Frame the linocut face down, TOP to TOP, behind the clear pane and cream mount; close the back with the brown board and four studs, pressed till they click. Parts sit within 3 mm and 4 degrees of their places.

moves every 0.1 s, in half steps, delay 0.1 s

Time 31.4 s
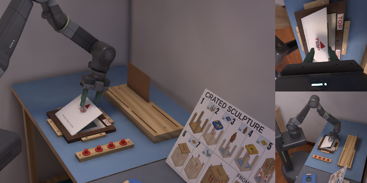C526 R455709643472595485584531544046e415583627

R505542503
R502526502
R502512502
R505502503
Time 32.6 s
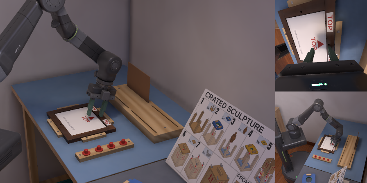C526 R461719646473595485584531544046e422592631

R507462508502500498500
R524446523504500493500
R541436539504500489500
R554428552507500487500
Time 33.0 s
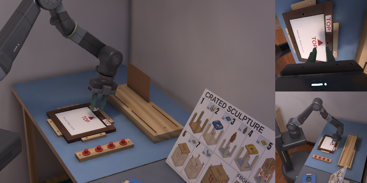C526 R464712648475596487585528545030e420589630

R559422558507500487500
R561420560507500485500
R562422562509500486500
R566428565509500486500
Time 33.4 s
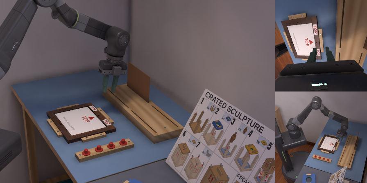C526 R477696661485598491587517546030e417587630

R571440568507500487500
R576454573506500489500
R578468576506500489500
R573482571504500491500
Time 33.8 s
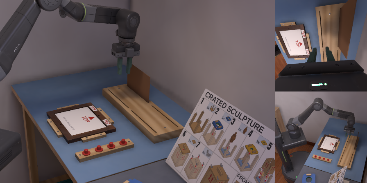C526 R493682676494600497588507546030e421593634

R564492563504500493500
R546498544503500495500
R529500529
R512498513
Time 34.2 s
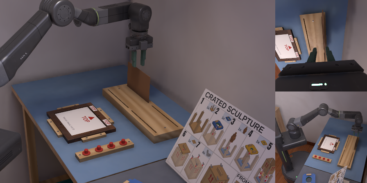C526 R507680690499600499588501547030e429609642

hold
hold
hold
R498508502
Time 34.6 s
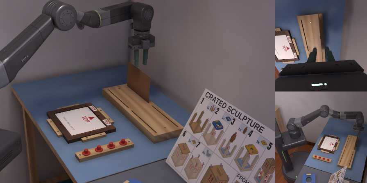C526 R509680691499600499588501547030e430612644

R496522501
R494534501
R492538500
R494532501
